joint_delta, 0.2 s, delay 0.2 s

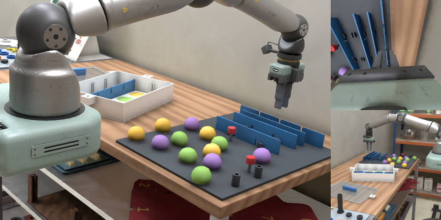R joints 9 69 0 43 0 68 -98, 746 -110 95, 0 0 -100, 100 -1 0, 20. Torso joints 589. Base. Camera -456 -892 499, 65 69 -31, 74 -66 8

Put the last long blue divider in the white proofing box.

R501537502494498468501500 B500500500
